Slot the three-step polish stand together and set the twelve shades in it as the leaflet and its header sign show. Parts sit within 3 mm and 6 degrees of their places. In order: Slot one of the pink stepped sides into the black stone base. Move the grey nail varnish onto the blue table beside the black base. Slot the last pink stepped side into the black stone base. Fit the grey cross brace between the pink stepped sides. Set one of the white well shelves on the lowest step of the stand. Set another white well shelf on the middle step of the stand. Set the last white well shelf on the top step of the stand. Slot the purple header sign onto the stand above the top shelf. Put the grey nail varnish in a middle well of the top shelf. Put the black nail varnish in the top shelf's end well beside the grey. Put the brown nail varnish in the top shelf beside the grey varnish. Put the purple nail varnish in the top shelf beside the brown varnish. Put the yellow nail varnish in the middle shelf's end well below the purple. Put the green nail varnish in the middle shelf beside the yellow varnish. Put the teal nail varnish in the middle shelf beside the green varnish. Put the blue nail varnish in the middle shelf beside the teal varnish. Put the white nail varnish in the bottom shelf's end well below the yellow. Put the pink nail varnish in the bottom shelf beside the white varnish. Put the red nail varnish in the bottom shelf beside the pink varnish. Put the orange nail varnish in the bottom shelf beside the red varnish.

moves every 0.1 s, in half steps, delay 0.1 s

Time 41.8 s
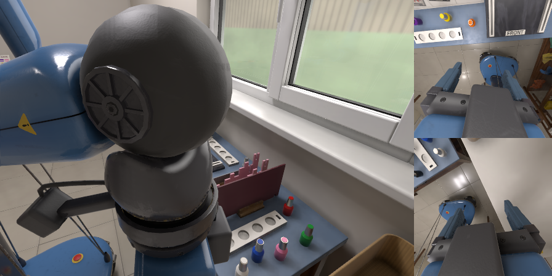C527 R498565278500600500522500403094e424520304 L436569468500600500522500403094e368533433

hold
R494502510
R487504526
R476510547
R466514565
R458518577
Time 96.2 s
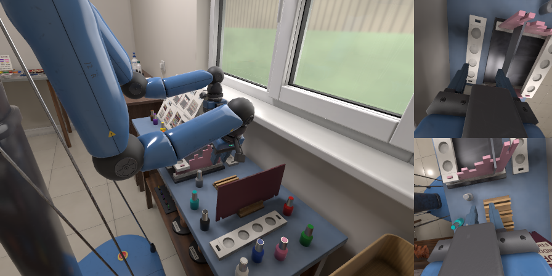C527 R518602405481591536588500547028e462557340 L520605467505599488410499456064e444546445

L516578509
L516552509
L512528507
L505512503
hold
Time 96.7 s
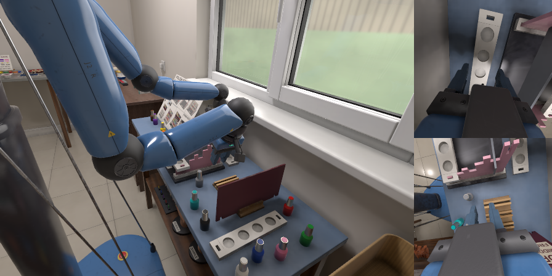C527 R518602405481591536588500547028e462557340 L525620469506599488410500455064e450542447

hold
L498512500
L500526500
L500536500
L500540502
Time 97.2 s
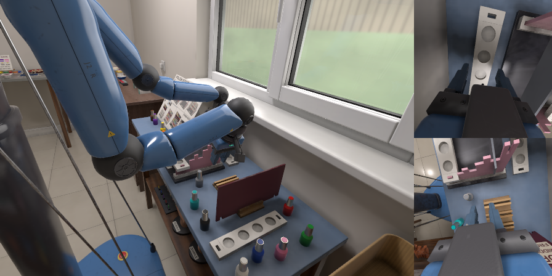C527 R517602405481591536588500547028e462557340 L525624469506599488411500455064e451540448

L500536502
L500526500500500500460
L500514498500500500460
L500504500500500500460
hold
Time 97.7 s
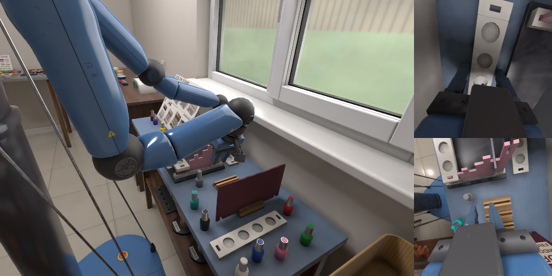C527 R518602405481591536588500547028e463557340 L525631469506599488411500455057e455537450

L500498500500500500460
L500498498500500500490
L500498498500500500490
L498498500500500500490
hold
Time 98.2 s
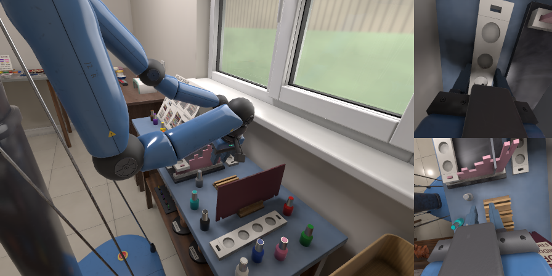C527 R518602405481591536588500547028e463557340 L525631469506599488411500455052e455537450

hold
hold
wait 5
L498478499
L495456497
L488434494
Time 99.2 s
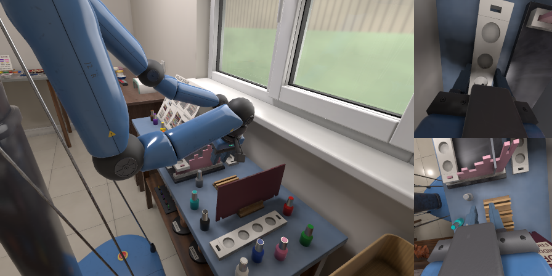C527 R518602405481591536588500547028e463557340 L525628469506599488411500455052e451540448

L484416491
L488404493
L495400495500500500500
L498400490501500498500
L497404480503500493500
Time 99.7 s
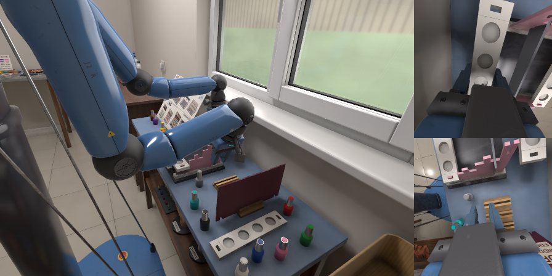C527 R517602405481591536588500547028e463557340 L522604468507599489411501455052e443546444

L493412463503500485500
L486426442503500479500
L469448429505500476500
L452470427503500479500
L431494440500498490500
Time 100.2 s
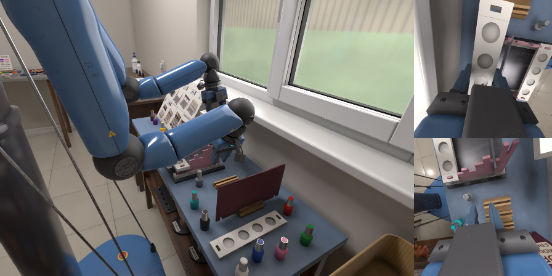C527 R518602405481591536588500547028e463557340 L517585454524597493412518455052e428554436

L415512460497498503500
L408530484495500514500
L408544503495500522500
L420556510495498524500
L433560512496498519500
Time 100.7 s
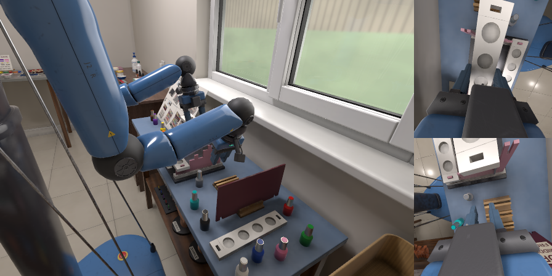C527 R517602405481591536588500547028e463557340 L494591448516598490412509454052e410558431

L453550509497500515500
L473534506498500509500
L488516503
hold
hold
